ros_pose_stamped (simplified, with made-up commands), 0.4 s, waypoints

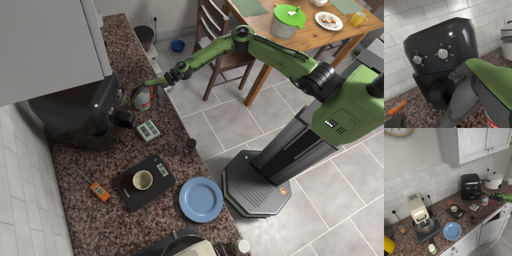R 538 -619 166, 74 35 -58, 51 -85 15, 96, tips 15 -12 123, 21 106 124, 4 106 126, -13 107 122. Camera 870 -135 1004, -42 -27 -87, -71 70 12
pose: {position: {x: 0.5377, y: -0.6188, z: 0.1657}, orientation: {x: -0.845, y: -0.272, z: -0.456, w: 0.058}}
gripper: {position: 0.0960}
thumb: {thumb_x: 0.0150, thumb_y: -0.0124, thumb_z: 0.1228}
index: {index_x: 0.0206, index_y: 0.1061, index_z: 0.1240}
middle: {middle_x: 0.0039, middle_y: 0.1063, middle_z: 0.1257}
ring: {ring_x: -0.0129, ring_y: 0.1068, ring_z: 0.1218}

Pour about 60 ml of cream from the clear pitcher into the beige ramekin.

pose: {position: {x: 0.4938, y: -0.6689, z: 0.1688}, orientation: {x: -0.823, y: -0.318, z: -0.461, w: 0.094}}
thumb: {thumb_x: 0.0150, thumb_y: -0.0125, thumb_z: 0.1228}
index: {index_x: 0.0206, index_y: 0.1062, index_z: 0.1242}
middle: {middle_x: 0.0039, middle_y: 0.1064, middle_z: 0.1257}
ring: {ring_x: -0.0128, ring_y: 0.1068, ring_z: 0.1219}
